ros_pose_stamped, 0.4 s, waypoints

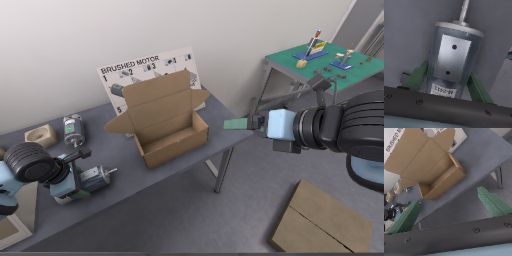R 434 -135 1060, 59 47 -66, 21 -88 -43, 110. L 404 368 814, 17 -1 -99, -86 -49 -14, 71. Base. Head 0 48. Camera 177 0 1344, 67 0 -74, 0 -100 0
right_pose: {position: {x: 0.4345, y: -0.1345, z: 1.0599}, orientation: {x: -0.911, y: -0.026, z: -0.329, w: 0.248}}
right_gripper: {position: 0.1100}
left_pose: {position: {x: 0.4035, y: 0.3679, z: 0.8143}, orientation: {x: -0.859, y: 0.504, z: -0.076, w: 0.039}}
left_gripper: {position: 0.0709}
base: {forward: 0.0000, left: 0.0000, turn_left: 0.000}
head: {pan: 0.001, tilt: 0.832}

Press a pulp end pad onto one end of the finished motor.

right_pose: {position: {x: 0.4348, y: -0.1343, z: 1.0600}, orientation: {x: -0.911, y: -0.026, z: -0.329, w: 0.248}}
left_pose: {position: {x: 0.4032, y: 0.3680, z: 0.8511}, orientation: {x: -0.859, y: 0.504, z: -0.076, w: 0.039}}
left_gripper: {position: 0.0610}
